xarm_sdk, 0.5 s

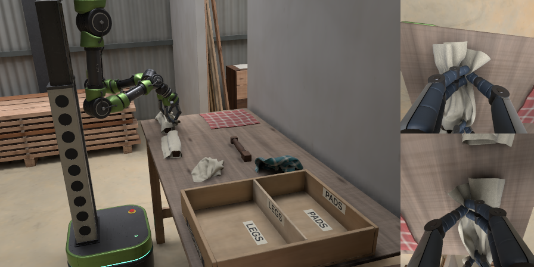R 426 -75 56, 6 0 -100, -100 0 -6, 0, tips 0 -8 146, 12 4 147, -12 3 147. L 420 81 52, 7 0 -100, 100 0 7, 0, tips 0 7 146, 12 -5 147, -12 -5 147. Base. Camera 104 -1969 685, 23 91 -35, 97 -26 -4
right.set_servo_cartesian([426.1, -75.0, 56.3, -176.4, -0.1, -89.9])
right.set_gripper_position(0)
right.move_thumb(0.0, -7.9, 145.9)
right.move_index(11.5, 4.0, 147.0)
right.move_middle(-11.5, 3.1, 147.3)
left.set_servo_cartesian([419.9, 81.4, 52.2, 176.3, -0.1, 90.0])
left.set_gripper_position(0)
left.move_thumb(0.0, 6.7, 145.8)
left.move_index(11.5, -4.7, 147.3)
left.move_middle(-11.5, -5.2, 147.3)
base.move(0.0, 0.0, 0.0)

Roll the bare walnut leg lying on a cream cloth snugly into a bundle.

right.set_servo_cartesian([410.4, -74.1, 70.0, -174.8, 0.1, -89.9])
right.move_thumb(0.0, 0.8, 142.3)
right.move_index(11.5, -2.4, 144.4)
right.move_middle(-11.5, -4.0, 144.6)
left.set_servo_cartesian([408.1, 80.8, 66.4, 174.4, 0.2, 90.0])
left.move_thumb(0.0, -1.6, 142.5)
left.move_index(11.5, 3.0, 143.9)
left.move_middle(-11.5, 2.4, 144.0)
base.move(-0.1, 0.0, 0.0)
